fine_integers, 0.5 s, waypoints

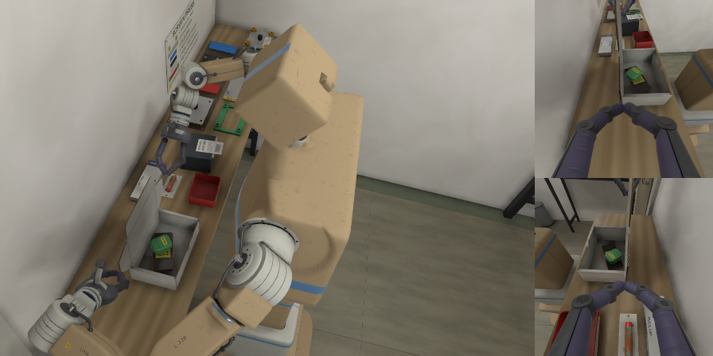R 381 -183 165, 0 77 -64, 100 0 0, 0, tips 0 -6 146, 0 7 146. L 382 187 163, 0 -77 -64, -100 0 0, 0, tips 0 7 146, 0 -6 147. Base. Camera 18 675 1242, 4 -65 -76, -97 -21 13
38054,-18252,16517,-16994,-17026,-7947,0,0,-622,14554,0,735,14639,38157,18663,16336,17068,-16993,7973,0,0,709,14581,0,-626,14659,0,0,0

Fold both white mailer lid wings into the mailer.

38392,-16035,16337,-17072,-16958,-7970,0,0,-381,14439,0,334,14467,38588,17171,16332,17059,-17006,7983,0,0,484,14481,0,-226,14500,-9,-1,0
